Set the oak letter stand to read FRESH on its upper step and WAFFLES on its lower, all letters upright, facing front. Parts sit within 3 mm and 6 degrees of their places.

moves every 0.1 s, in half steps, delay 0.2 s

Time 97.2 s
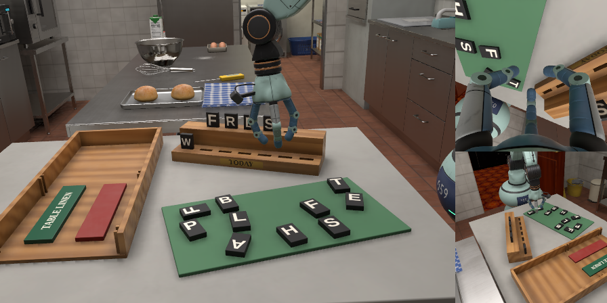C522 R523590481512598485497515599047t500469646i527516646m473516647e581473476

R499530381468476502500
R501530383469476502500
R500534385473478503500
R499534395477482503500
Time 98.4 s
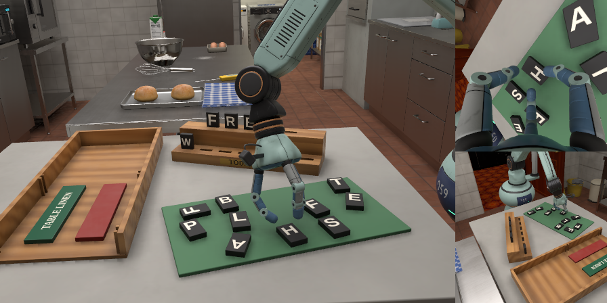C522 R523606433519587455467548581047t500469646i527516646m473516647e569486463

hold
R500512498500502500500
R498524498
R498530498
R500528500
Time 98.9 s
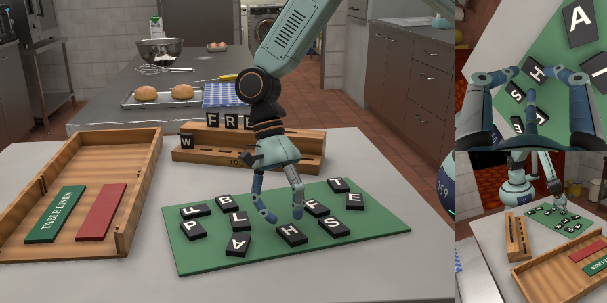C522 R523607433518587455467549581047t500469646i527516646m473516647e568487463

R500522500
R500514500
hold
hold
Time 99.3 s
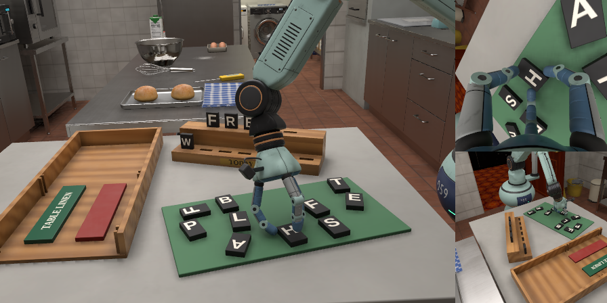C522 R523613433518587455468549581047t500469646i527516646m473516647e565490462

Rm499502500
Ri501501501
Rt500504500i497499501m504499500
R500502500m504499501
R500500500i497499501
Rt500500499i499501500m500501500
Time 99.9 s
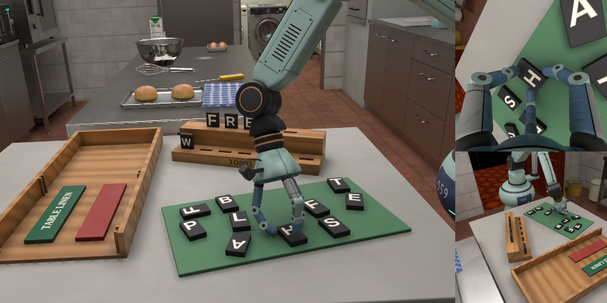C522 R523613433518588455468548581045t500469646i527514646m473514646e565490462

Rt500499500
Rm500501499
hold
R500496500
R500490498t500501500i498500500m501500500
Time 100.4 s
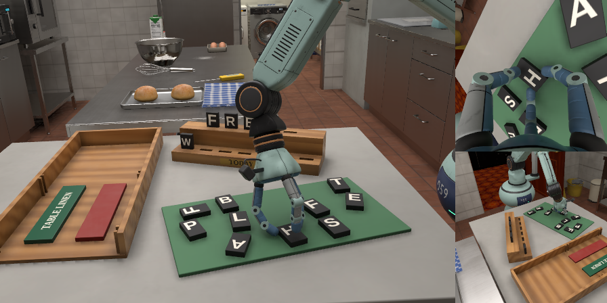C522 R523613433518587455468549581042t500471646i525513646m475514646e565490463

R502480496502500500500
R505472493504500500500
R506466485511500505500
R509464479519500508500
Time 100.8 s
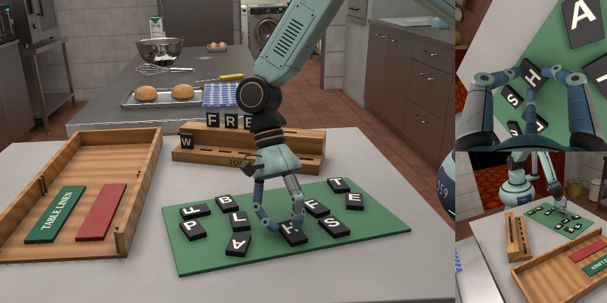C522 R523609432518588456467547582041t500472646i525514647m474515646e568487462

R511468475533500512500
R511474477544500516500
R507468479546500518500
R504466484538500515500
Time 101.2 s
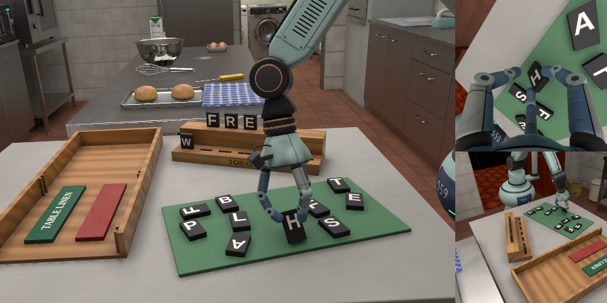C522 R525603428509597478464524590041t500472646i525514647m474515646e577478454

R501478492523500509500
hold
hold
hold
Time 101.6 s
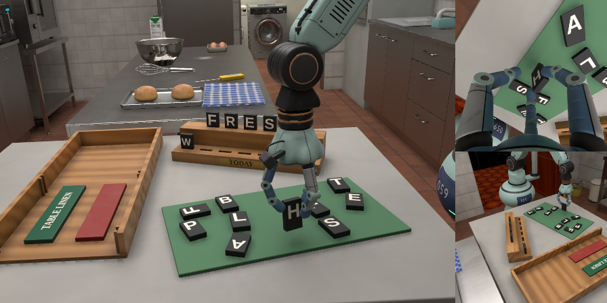C522 R525598427502600495463505593041t500472646i525514647m474515646e582474448

hold
hold
hold
hold
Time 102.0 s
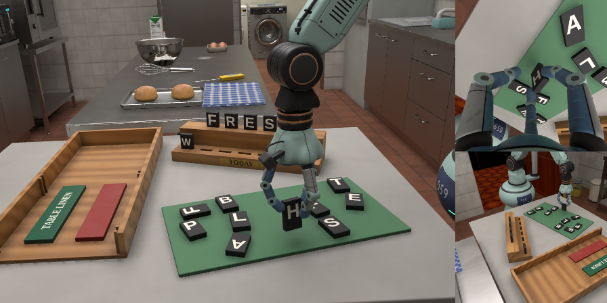C522 R525598427502600495463505593041t500472646i525514647m474515646e582474448

hold
hold
hold
hold
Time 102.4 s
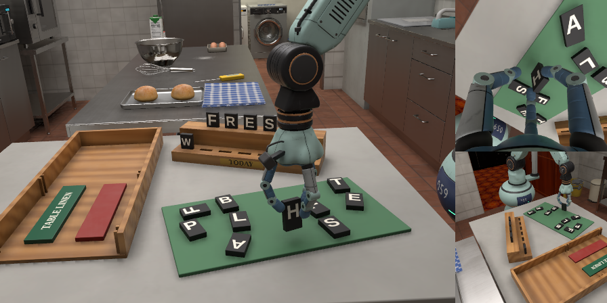C522 R525599427502600495463505593041t500472646i525514647m474515646e582474448

R503492527500504500500
R507486557500508500500t500503499i495498498m505497498
R511480588502514500500
R513476608502518500500t500503499i494497498m506497498
R513472623502522500500
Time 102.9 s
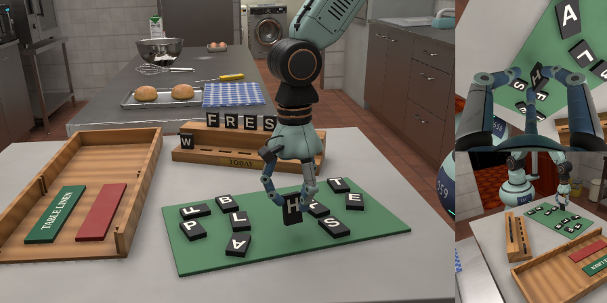C522 R526597435502600495467505594039t500474646i524513646m475514646e584471454

R514472629502526498500t500501500
R514470631504530499500m505499499
R514472627504530499500i495499499
R514470631504530499500
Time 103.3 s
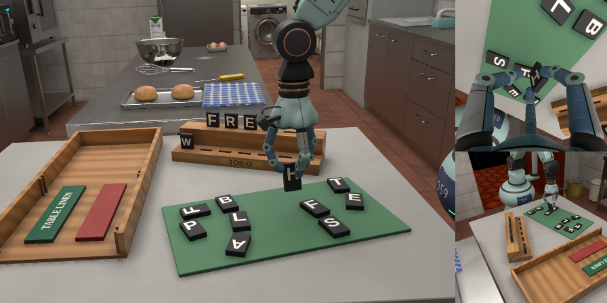C522 R529591461501600496485504599036t500476645i524512646m475512646e590466466

R514472633504530499500
R514472629504530499500
R512472629504530500500
R514472631504528500500
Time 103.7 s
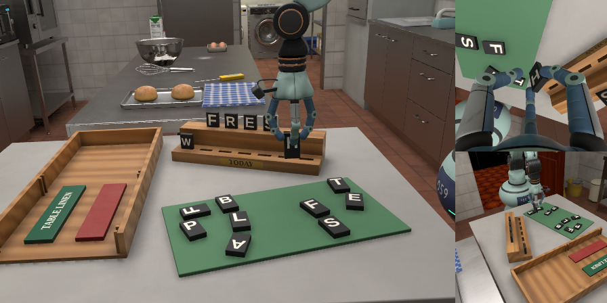C522 R532585486501600497504503600036t500476645i524512646m475512646e594464474

R514474629504526499500
R512480614504522499500
R508488596504516500500
R507502569502510500500
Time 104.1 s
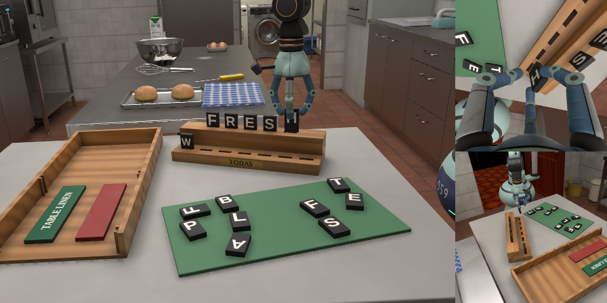C522 R536579517500600498527501596036t500476645i524512646m475512646e596464486

R506512547502506498500
R501514524502504500500
R499512508502502500500
R500506500
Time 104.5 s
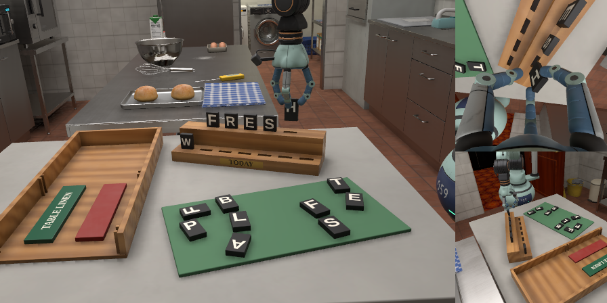C522 R537579530500600499534501594036t500476645i524511646m475512646e595466491

hold
hold
hold
hold
